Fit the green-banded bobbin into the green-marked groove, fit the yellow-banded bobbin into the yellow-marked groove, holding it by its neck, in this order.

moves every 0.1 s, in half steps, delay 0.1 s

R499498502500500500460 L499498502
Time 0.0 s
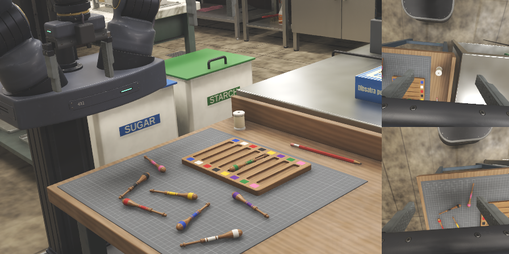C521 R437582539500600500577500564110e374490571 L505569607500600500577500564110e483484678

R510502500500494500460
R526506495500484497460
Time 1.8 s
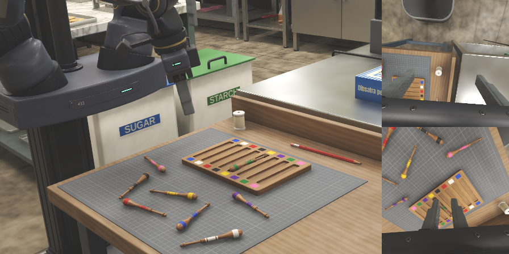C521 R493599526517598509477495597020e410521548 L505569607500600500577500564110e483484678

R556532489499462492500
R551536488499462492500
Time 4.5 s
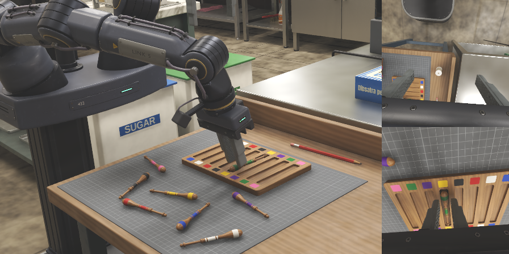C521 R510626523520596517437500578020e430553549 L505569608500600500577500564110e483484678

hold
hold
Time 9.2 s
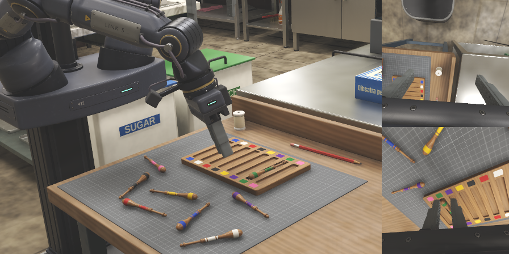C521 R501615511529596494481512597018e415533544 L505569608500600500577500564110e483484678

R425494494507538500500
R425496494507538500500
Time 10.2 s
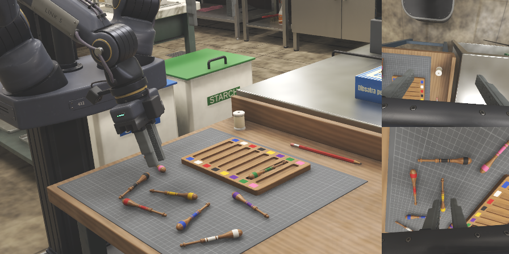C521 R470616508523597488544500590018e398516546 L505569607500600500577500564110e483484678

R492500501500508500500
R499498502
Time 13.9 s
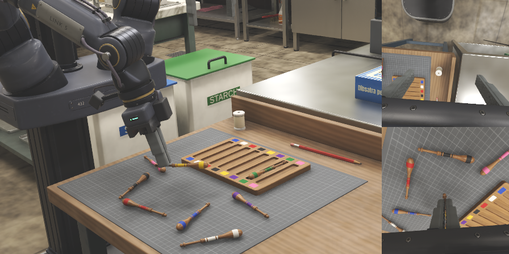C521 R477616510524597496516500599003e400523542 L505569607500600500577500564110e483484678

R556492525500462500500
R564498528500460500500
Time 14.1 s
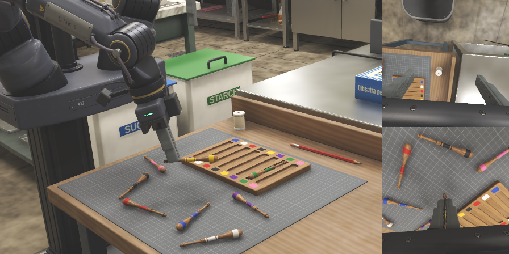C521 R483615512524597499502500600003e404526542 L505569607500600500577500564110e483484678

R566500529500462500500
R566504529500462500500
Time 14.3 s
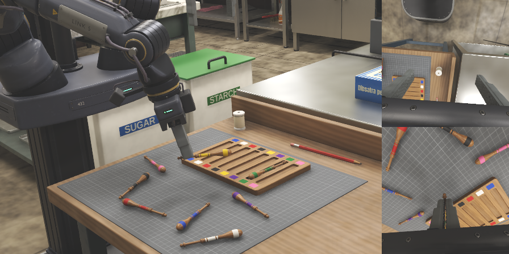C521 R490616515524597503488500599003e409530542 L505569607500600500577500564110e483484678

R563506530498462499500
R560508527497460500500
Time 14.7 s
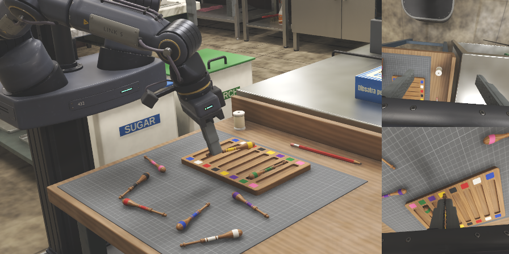C521 R503617520521597509460500592003e420540545 L505569608500600500577500564110e483484678

R540514517500462500500
R534516515500464500500
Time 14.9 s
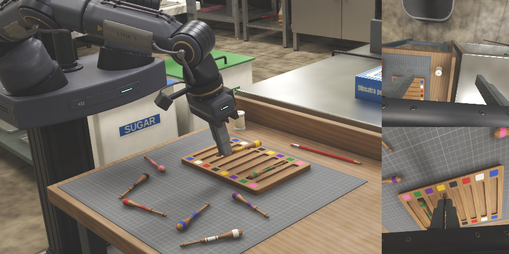C521 R507619522520597512448500586003e426545547 L505569608500600500577500564110e483484678

R526516512500470500500
R514510508498482499500
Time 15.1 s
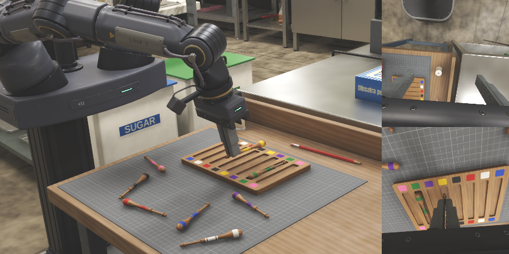C521 R511621523518597514437500578003e430550550 L505569608500600500577500564110e483484678

hold
hold
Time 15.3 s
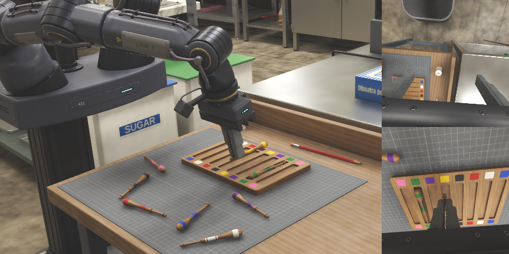C521 R511621524518597514436500577003e431551550 L505569608500600500577500564110e483484678

R497496500500500500500
hold
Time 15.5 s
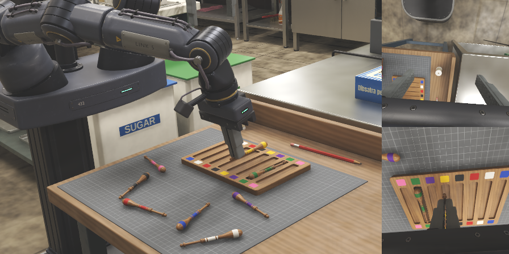C521 R511621523518597514436500577003e431551550 L505569608500600500577500564110e483484678

hold
R496510505
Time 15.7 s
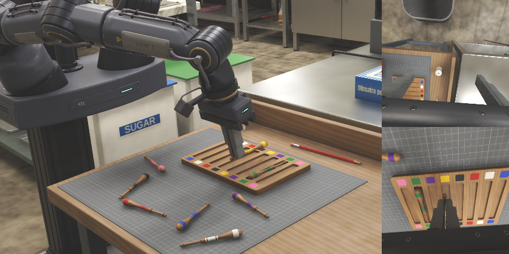C521 R511621523518597514436500577003e431551550 L505569608500600500577500564110e483484678

R496520505
R495524504
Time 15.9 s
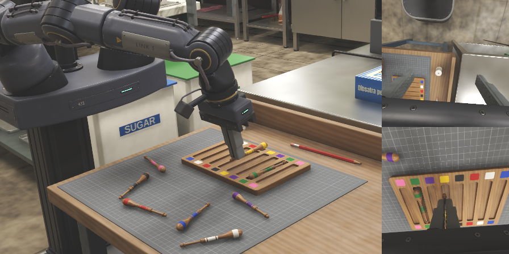C521 R511623524518597514436500577003e431552550 L505569608500600500577500564110e483484678

R496520502
R496516502
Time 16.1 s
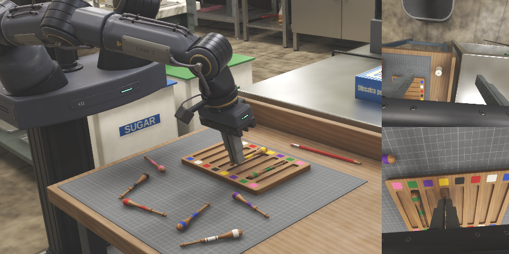C521 R510626524518597514436500577003e431552550 L505569608500600500577500564110e483484678

R499510502500500500510
hold
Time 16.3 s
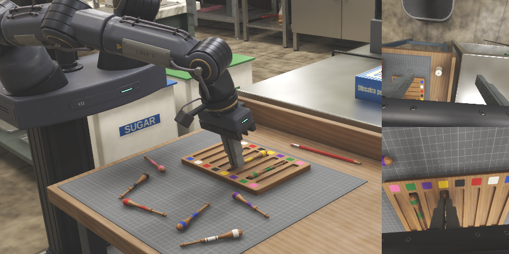C521 R510627524518597514436500577003e431553550 L505569608500600500577500564110e483484678

R499500502
hold
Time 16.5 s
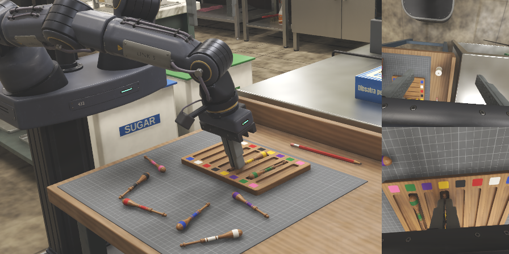C521 R511627524518597514436500577003e431554550 L505569608500600500577500564110e483484678

R497498500
hold
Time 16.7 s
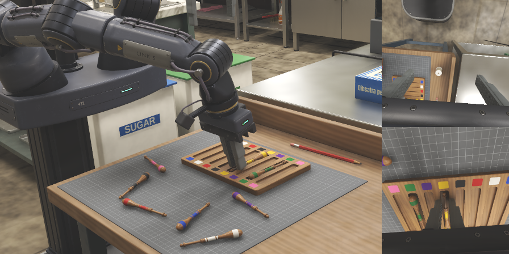C521 R511627524518597514436500577013e431554550 L505569608500600500577500564110e483484678

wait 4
R497498500
hold
hold
R496484502
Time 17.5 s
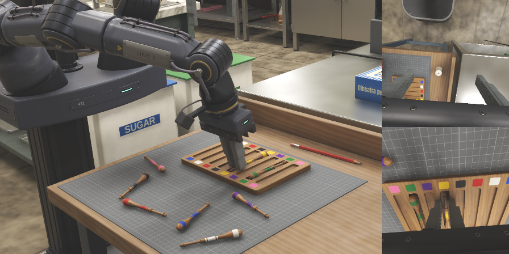C521 R510627524518597514436500577013e431554550 L505569608500600500577500564110e483484678

R496470502500500500540
R496452499500500500540
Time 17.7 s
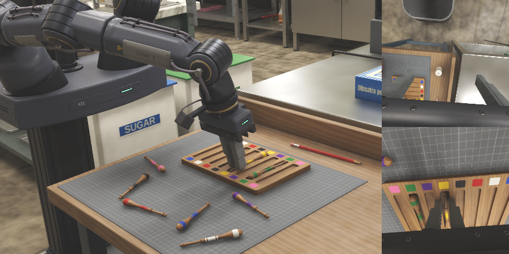C521 R510624524518597514436500577013e431552550 L505569608500600500577500564110e483484678

R494444501500500500540
R491426496500500500540
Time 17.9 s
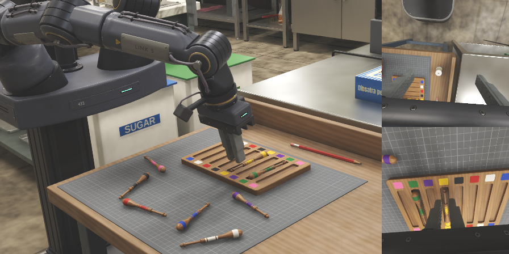C521 R510620524518597514436500577021e430548550 L505569608500600500577500564110e483484678

R486422495502500501540
R486422489500500500540
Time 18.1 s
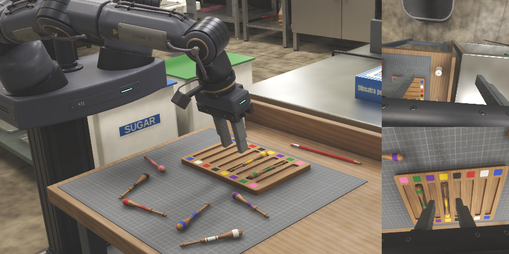C521 R509613523517597514436500577050e429544550 L505569608500600500577500564110e483484678

R486432492500500500540
R488444493500500500540
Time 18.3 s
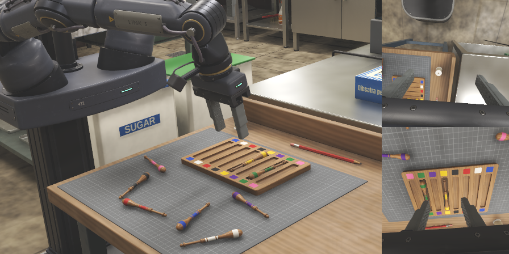C521 R508604522517597514436500577077e428541550 L505569608500600500577500564110e483484678

R491456496500500500533
R494474498
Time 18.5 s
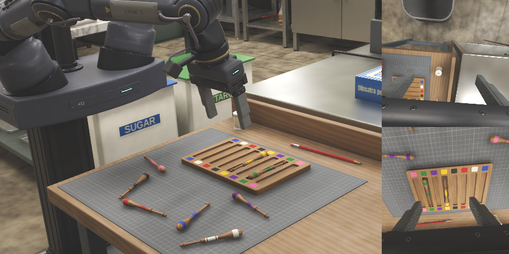C521 R507599521517597514436500577106e428539551 L505569608500600500577500564110e483484678

hold
R496498502
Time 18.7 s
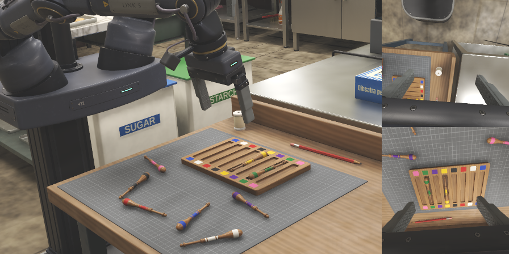C521 R507598521517597514436500577110e428539551 L505569608500600500577500564110e483484678

hold
hold
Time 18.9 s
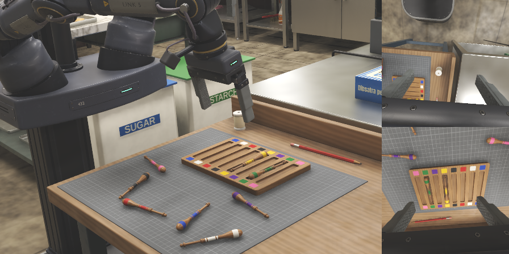C521 R507598521517597514436500577110e428539551 L505569608500600500577500564110e483484678

hold
hold
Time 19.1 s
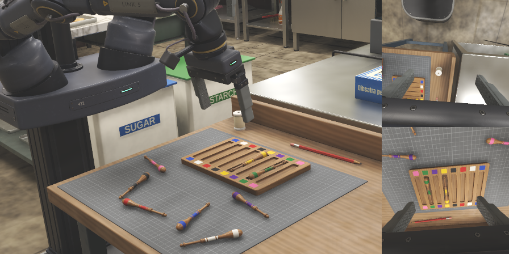C521 R507598521517597514436500577110e428539551 L505569608500600500577500564110e483484678

hold
hold
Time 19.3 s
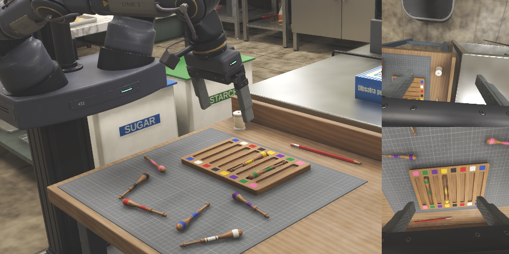C521 R507598521517597514436500577110e428539551 L505569608500600500577500564110e483484678

hold
hold
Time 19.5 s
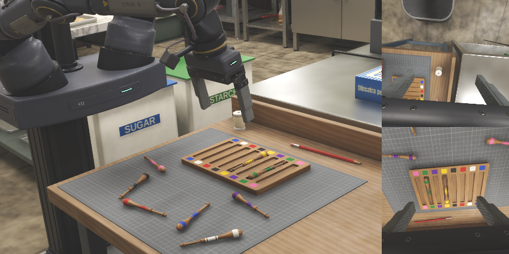C521 R507598521517597514436500577110e428539551 L505569608500600500577500564110e483484678

hold
hold
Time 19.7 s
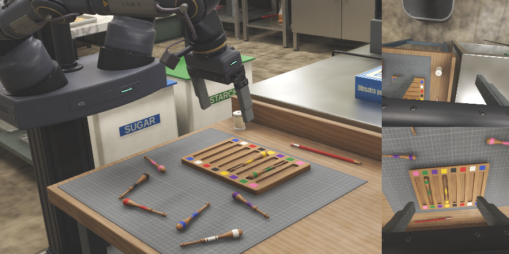C521 R507598521517597514436500577110e428539551 L505569608500600500577500564110e483484678

done
